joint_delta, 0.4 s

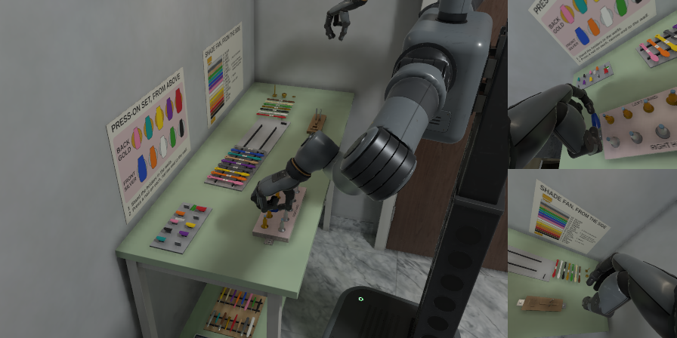R joints 76 132 -78 121 -83 50 -155, 437 -423 353, -1 0 -100, 97 -25 -1, 22, tips 17 28 124, 25 66 125, 6 66 124, -13 40 66. L joints -3 89 -55 144 -1 -69 112, 358 285 86, -1 0 -100, -89 -45 1, 13, tips 17 -25 108, 26 -66 109, 6 -44 71, -13 -40 63. Torso joints 739. Base. Camera -6 1107 790, 38 -75 -54, -89 -45 0

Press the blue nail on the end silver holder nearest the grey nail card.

R500495502497499503502501t500499500i500500500m500500500r500500500 L326361632484429470389498t500499500i500502499m500500500r500500500 T499 B500500500
